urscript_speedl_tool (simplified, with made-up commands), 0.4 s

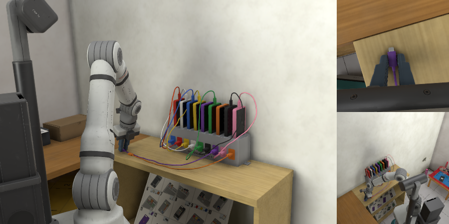R -218 517 1470, -24 92 31, 79 0 62, 15. Camera 532, -1 24 97, 100 4 0

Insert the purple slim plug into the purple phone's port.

speedl(in_tool([-0.001, 0.003, -0.003, 0.00, 0.04, 0.00]), a=5)
rq_move(221)
